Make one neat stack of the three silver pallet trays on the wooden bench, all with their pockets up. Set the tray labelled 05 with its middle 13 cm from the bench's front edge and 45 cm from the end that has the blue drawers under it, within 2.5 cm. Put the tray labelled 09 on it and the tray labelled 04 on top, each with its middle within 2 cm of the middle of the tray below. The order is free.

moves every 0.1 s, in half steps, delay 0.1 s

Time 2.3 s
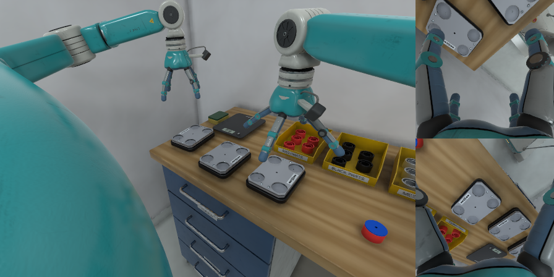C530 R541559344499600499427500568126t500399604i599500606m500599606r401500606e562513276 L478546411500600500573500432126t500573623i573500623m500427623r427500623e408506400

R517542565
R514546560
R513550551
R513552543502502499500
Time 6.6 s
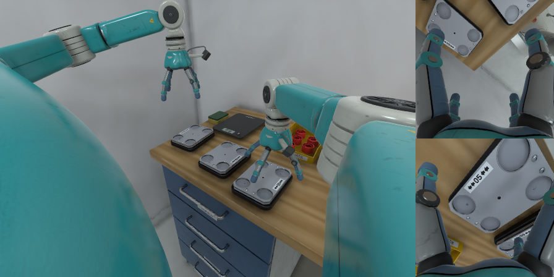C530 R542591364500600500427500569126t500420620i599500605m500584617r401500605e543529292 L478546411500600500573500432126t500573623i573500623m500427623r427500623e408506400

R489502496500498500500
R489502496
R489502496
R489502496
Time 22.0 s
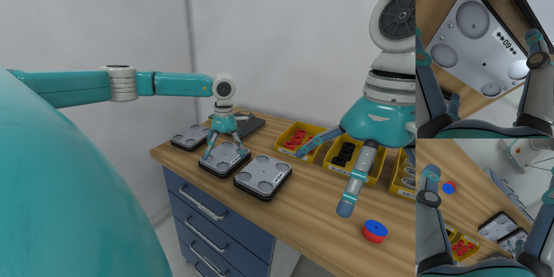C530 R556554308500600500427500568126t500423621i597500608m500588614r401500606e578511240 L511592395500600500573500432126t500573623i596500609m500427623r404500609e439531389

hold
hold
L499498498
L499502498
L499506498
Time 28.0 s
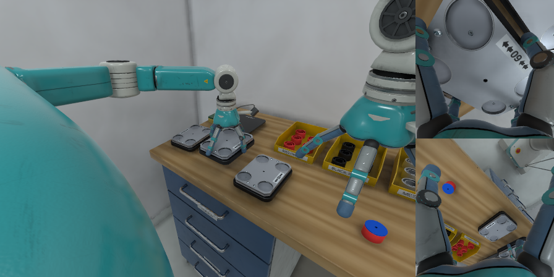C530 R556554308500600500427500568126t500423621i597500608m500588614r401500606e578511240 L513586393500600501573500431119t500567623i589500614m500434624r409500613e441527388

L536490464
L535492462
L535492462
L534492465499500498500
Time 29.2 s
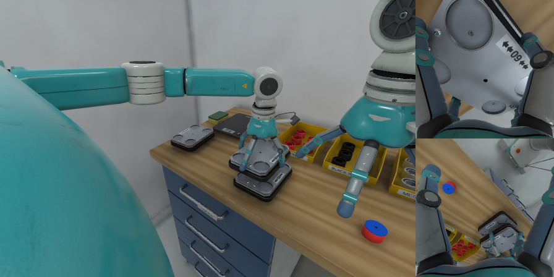C530 R556554308500600500427500568126t500423621i597500608m500588614r401500606e578511240 L536586371500600500573500431119t500567623i589500614m500434624r409500613e464526366

L507510492
L501508497
L497504499
L497498499
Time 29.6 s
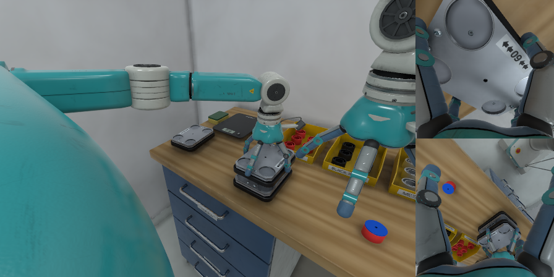C530 R556554308500600500427500568126t500423621i597500608m500588614r401500606e578511240 L539589369500600500572500431119t500567623i589500614m500434624r409500613e467527361

hold
hold
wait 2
L497494499
L497496499
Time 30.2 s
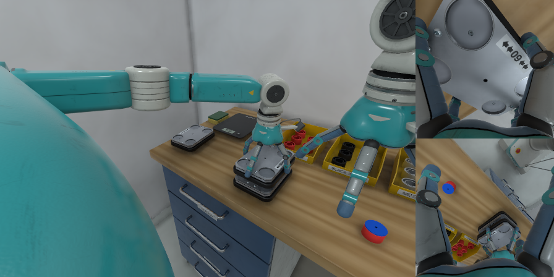C530 R556554308500600500427500568126t500423621i597500608m500588614r401500606e578511240 L539590369500600500572500431119t500567623i589500614m500434624r409500613e466528361

L499498498
L499500498
L499500498
L497502499
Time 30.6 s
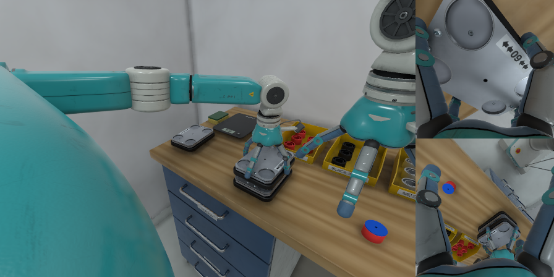C530 R556554308500600500427500568126t500423621i597500608m500588614r401500606e578511240 L538591369500600500573500431119t500567623i589500614m500434624r409500613e467528361

L497502499500498500500
L497502499
L499500498
L499500498
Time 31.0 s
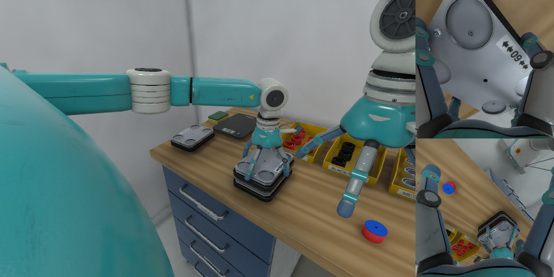C530 R556554308500600500427500568126t500423621i597500608m500588614r401500606e578511240 L538593370500600500573500432119t500567623i589500614m500434624r409500613e467529360

L497500499
L497500499
L497500499
L497492499
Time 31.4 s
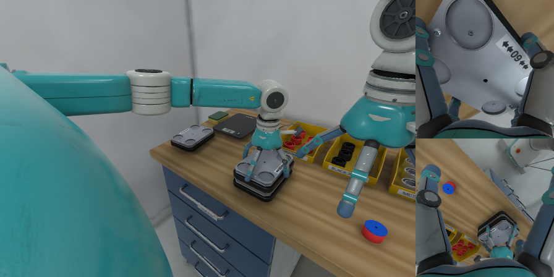C530 R556553308500600500427500568126t500423621i597500608m500588614r401500606e578511240 L538593370500600500573500432119t500567623i589500614m500434624r409500613e467530360

hold
hold
hold
L499494498
hold
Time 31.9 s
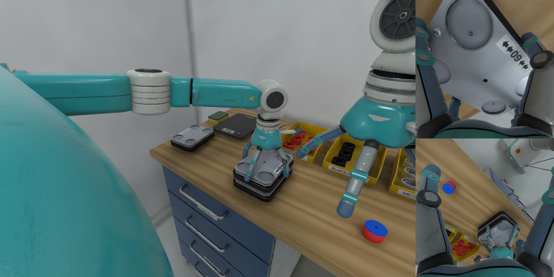C530 R556554308500600500427500568126t500423621i597500608m500588614r401500606e578511240 L538593370500600500573500432119t500567623i589500614m500434624r409500613e467530360

L499498498t500474503i496500503m500538501r504500503
Lt500490502i498500501m500514503r502500501
Lt500501500i499500500m500499500r501500500
Lt500502500i499500500m500498500r500500501
L500496500t500503500m500498500
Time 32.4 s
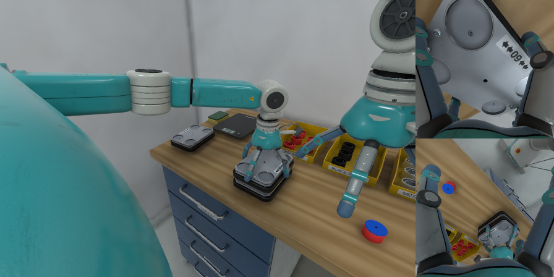C530 R556554308500600500427500568126t500423621i597500608m500588614r401500606e578511240 L538593370500600500573500432123t500569623i589500614m500432623r409500613e467530360

Lt500503500i501500500m500497501r501500501
Lt500504500i502500499m500497500r500500501
Lt500502500i504500497r499500499
Li505500496r496500497
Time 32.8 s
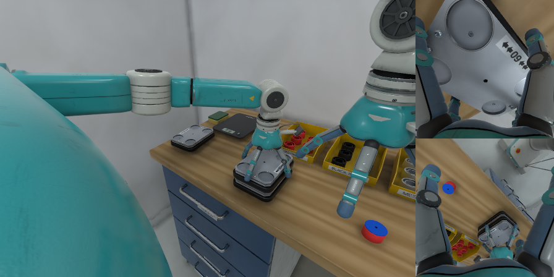C530 R556554308500600500427500568126t500423621i597500608m500588614r401500606e578511240 L539593370500600500573500432126t500574623i591500613m500428624r407500612e467530359

Lt500499500m500499500
hold
Li502500499r496500497
Lr498500498
hold
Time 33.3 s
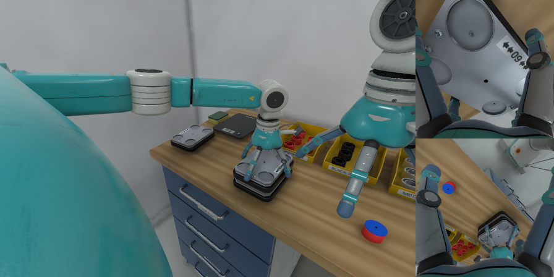C530 R556554308500600500427500568126t500423621i597500608m500588614r401500606e578511240 L539593370500600500573500432126t500573623i596500609m500427623r405500610e467530360

L497494499
L497488497i501500499
L498482496
L498474496i502500498
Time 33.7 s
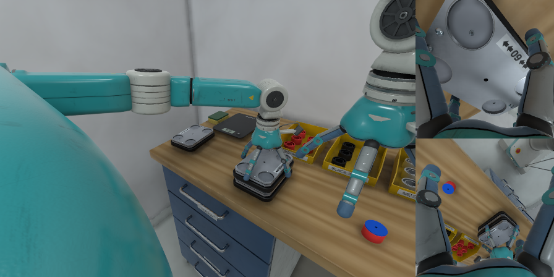C530 R556554308500600500427500568126t500423621i597500608m500588614r401500606e578511240 L538593370500600500573500432126t500573623i595500610m500427623r404500608e467529360

L498464496
L497456499
L495452504
L491452509
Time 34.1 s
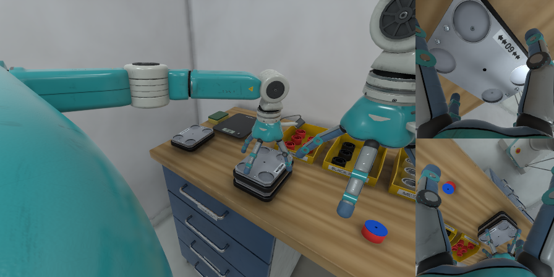C530 R556554308500600500427500568126t500423621i597500608m500588614r401500606e578511240 L538586370500600500573500432126t500573623i595500610m500427623r404500608e466526363

L478460523
L466474537
L455486547500498500500
L449492552
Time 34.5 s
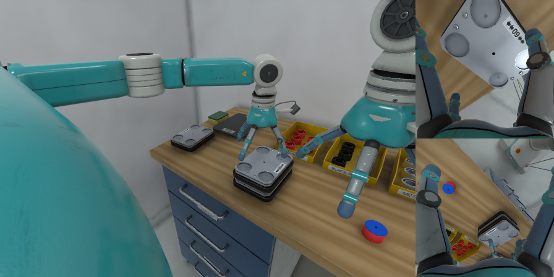C530 R556554308500600500427500568126t500423621i597500608m500588614r401500606e578511240 L534578375501600500573500432126t500573623i595500610m500427623r404500608e461522370

L446498555501498502500
L446500555
L447500557500498500500
L445498562500496500500
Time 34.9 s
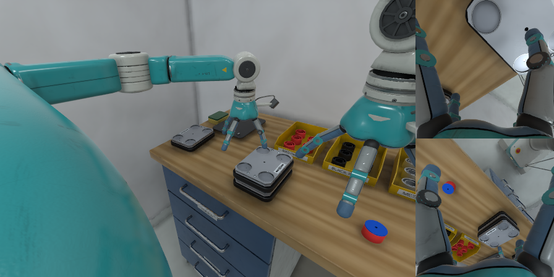C530 R556554308500600500427500568126t500423621i597500608m500588614r401500606e578511240 L523578386500600501574500433126t500573623i595500610m500427623r404500608e451522381

L441498564500496500500
L441500562
L442500560500498500500
L446500560500496500500
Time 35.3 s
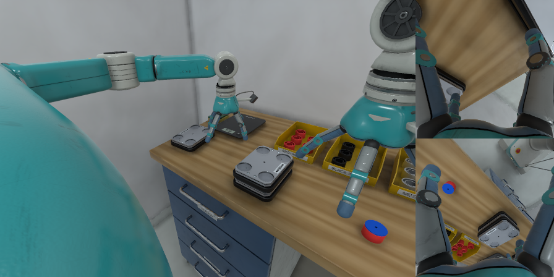C530 R556554308500600500427500568126t500423621i597500608m500588614r401500606e578511240 L511579400500600501576500435126t500573623i595500610m500427623r404500608e439522389

L446500560
L444500561500496500500
L442500560
L442502560501498502500
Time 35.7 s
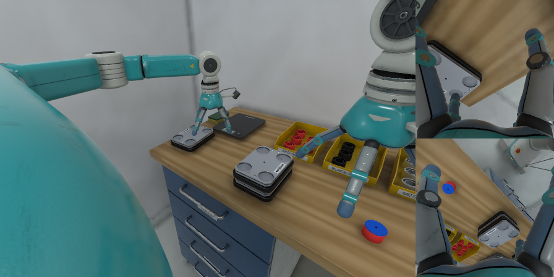C530 R556554308500600500427500568126t500423621i597500608m500588614r401500606e578511240 L500579414500600500577500437126t500573623i595500610m500427623r404500608e430522394

L445502558501498502500
L449502556500496500500
L452500553
L456502549
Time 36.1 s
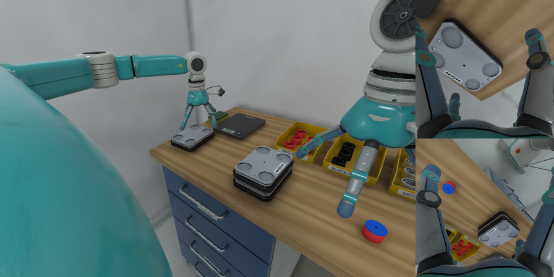C530 R556554308500600500427500568126t500423621i597500608m500588614r401500606e578511240 L488580427500600500578500438126t500573623i595500610m500427623r404500608e422522397

L465512538
L472522530
L481532517
L492536506
